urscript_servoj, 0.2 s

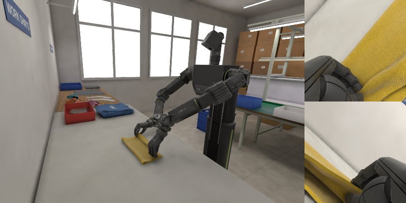R joints 38 37 -80 84 -45 -44 111, 595 -147 27, 61 8 -79, 78 9 62, 0, tips 15 36 103, 19 50 106, 4 47 105, -10 42 102, -23 44 92. L joints 82 19 -123 69 65 -40 70, 597 102 30, -19 1 -98, -98 5 19, 1, tips 12 -36 102, 17 -50 105, 3 -51 105, -10 -45 102, -23 -47 92. Torso joints 791. Base. Camera 990 730 514, -49 -84 -24, -87 50 3
servoj([0.6674, 0.6403, -1.3945, 1.4581, -0.7809, -0.7619, 1.9361]) # right
rq_move(254) # right
set_thumb([0.015, 0.036, 0.103]) # right
set_index([0.019, 0.050, 0.106]) # right
set_middle([0.004, 0.047, 0.105]) # right
set_ring([-0.010, 0.042, 0.102]) # right
set_little([-0.023, 0.044, 0.092]) # right
servoj([1.4260, 0.3235, -2.1462, 1.2114, 1.1260, -0.7044, 1.2174]) # left
rq_move(250) # left
set_thumb([0.012, -0.036, 0.102]) # left
set_index([0.017, -0.050, 0.105]) # left
set_middle([0.003, -0.051, 0.105]) # left
set_ring([-0.010, -0.045, 0.102]) # left
set_little([-0.023, -0.047, 0.092]) # left
set_torso([0.791])
set_base([0.000, 0.000, 0.0000])

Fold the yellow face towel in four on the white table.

servoj([0.6654, 0.6313, -1.3932, 1.4395, -0.7914, -0.7550, 1.9464]) # right
rq_move(255) # right
set_thumb([0.015, 0.053, 0.096]) # right
set_index([0.017, 0.036, 0.101]) # right
set_middle([0.004, 0.042, 0.103]) # right
set_ring([-0.010, 0.043, 0.102]) # right
set_little([-0.023, 0.045, 0.092]) # right
servoj([1.4057, 0.3225, -2.1523, 1.2064, 1.0185, -0.6750, 1.3019]) # left
rq_move(255) # left
set_thumb([0.015, -0.048, 0.097]) # left
set_index([0.017, -0.039, 0.101]) # left
set_middle([0.003, -0.045, 0.102]) # left
set_base([0.000, 0.000, -0.0002])
